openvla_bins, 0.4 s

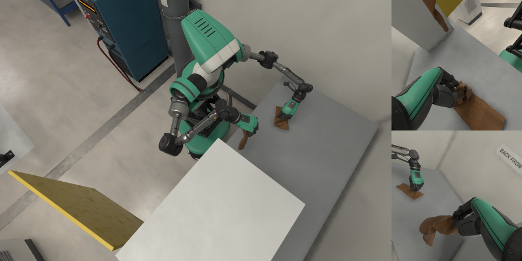R 253 -12 903, 22 41 88, 96 7 -28, 0, tips 16 50 120, 23 59 127, 5 54 126, -13 48 121, -27 49 109. L 561 -102 1235, 5 40 92, 65 -71 27, 0, tips 16 -42 122, 20 -59 126, 1 -55 125, -12 -50 122, -27 -51 109. Base. Camera 1993, -5 -40 -91

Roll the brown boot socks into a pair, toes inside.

128 128 128 128 128 128 0 128 128 128 128 128 128 128 128 128 128 128 128 128 128 128 103 162 95 128 123 117 0 128 127 128 128 128 128 128 128 128 128 129 128 128 128 128 128 128 128
